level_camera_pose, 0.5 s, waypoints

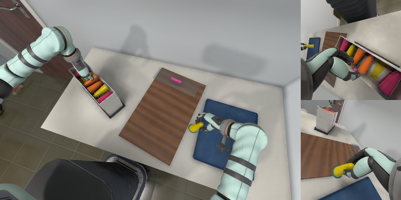R 189 606 157, -30 95 -3, -38 -9 92, 17, tips 13 24 104, 18 54 105, 3 54 105. L -329 528 396, -17 88 45, -51 -47 72, 32, tips 12 -16 104, 17 -61 105, 4 -61 105. Base. Camera 760, -4 91 42, 100 5 0
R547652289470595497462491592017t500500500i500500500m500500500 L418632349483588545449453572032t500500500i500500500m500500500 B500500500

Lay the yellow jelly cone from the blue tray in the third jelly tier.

R516629308430571493469478593002t501511497i500494498m501496499 L452628319535587535466477591032
